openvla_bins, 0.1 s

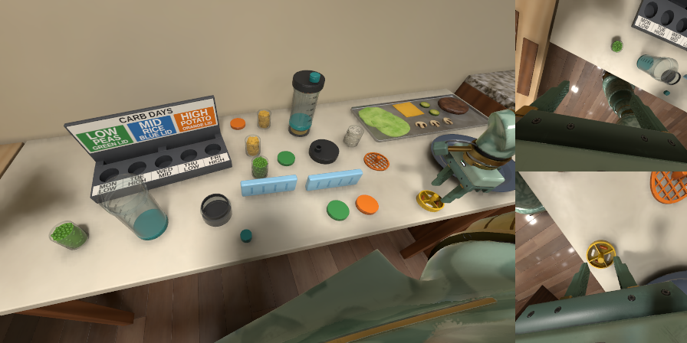R 490 50 558, 1 63 78, 7 -78 63, 44. L -465 33 196, 0 63 78, 90 -34 28, 110. Base. Head -26 51. Camera 528, 0 -63 -78

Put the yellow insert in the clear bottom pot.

128 132 133 128 128 128 102 128 128 128 128 128 128 255 128 128 128 128 128
